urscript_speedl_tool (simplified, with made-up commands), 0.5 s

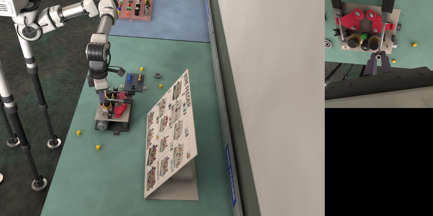R -188 882 962, 1 100 1, 29 1 -96, 13. Base. Camera 1016, 5 69 72, 100 -7 0

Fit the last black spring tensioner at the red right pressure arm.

speedl(in_tool([-0.013, 0.046, 0.059, 0.00, 0.00, -0.10]), a=5)
rq_move(248)
set_base([0.000, 0.000, 0.000])
